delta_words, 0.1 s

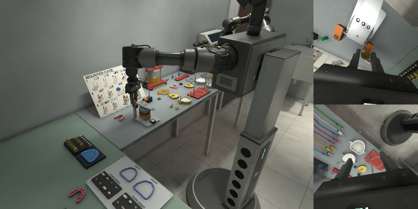R 529 505 1581, 0 100 0, 12 0 -99, 81. L -146 615 1120, 0 100 0, -44 0 -90, 31. Base. Camera 755, 0 50 87, 100 0 0

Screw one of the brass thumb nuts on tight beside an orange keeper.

R right 0 L up 1 away 1 ccw 9 close 31 B500500500
